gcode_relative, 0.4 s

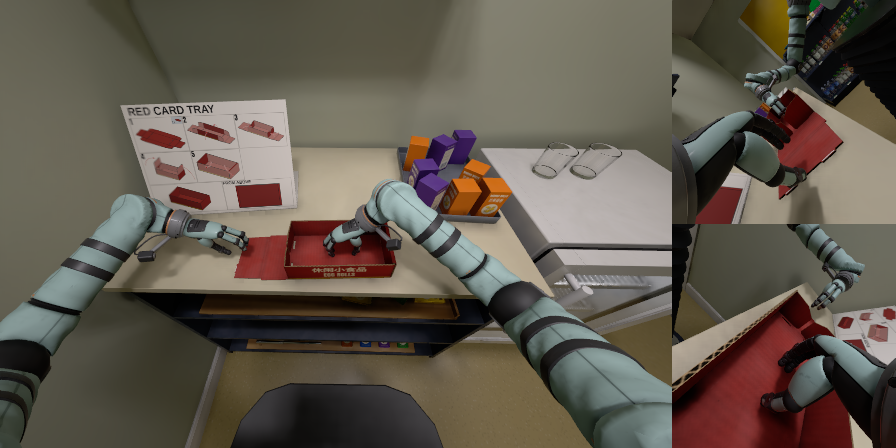R 467 -11 15, 0 1 -100, -1 100 1, 43, tips 13 12 105, 18 67 106, 4 67 106. L 455 258 42, 2 -43 -90, -4 90 -43, 39, tips 13 -14 105, 18 -65 105, 3 -65 105. Base. Head 1 42. Camera 145 2 504, 65 1 -76, 2 -100 0

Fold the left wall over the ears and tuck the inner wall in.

T1 G91 G1 X0.0 Y0.0 Z0.0 A0.0 B0.0 C0.0 S42.5
T1 M100 (thumb) 0.0 -1.2 0.9
T1 M100 (middle) 0.1 0.9 0.2
T2 G91 G1 X0.3 Y-2.7 Z-5.4 A0.0 B0.0 C0.0 S39.1
